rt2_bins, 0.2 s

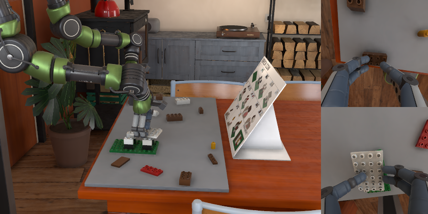R 520 -65 80, 4 12 -99, -21 -97 -12, 32, tips 0 -25 130, 12 24 131, -12 24 131. L 397 461 58, 0 2 -100, 5 -100 -2, 23, tips 0 21 146, 12 -20 147, -12 -20 147. Base. Camera 676 -1327 610, -8 94 -33, 100 8 0

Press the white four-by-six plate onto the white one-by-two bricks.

0 121 132 127 128 127 141 220 128 128 128 128 128 128 128 128 128 128 128 128 128 128 128 207 128 128 128 128 128 128 128 128 128 128 128 128
